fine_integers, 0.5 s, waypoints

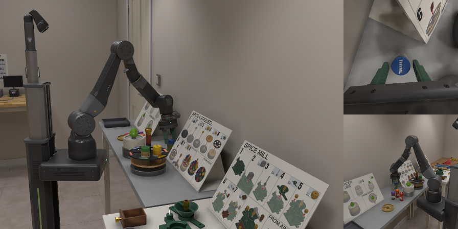R 525 131 77, 15 -14 -98, -68 -74 0, 56. Camera 474 -1651 641, 3 97 -22, 100 -3 2
52499,13071,7730,28416,-11072,2962,5559

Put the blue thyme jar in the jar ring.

52437,13039,7687,28437,-11089,3060,3028
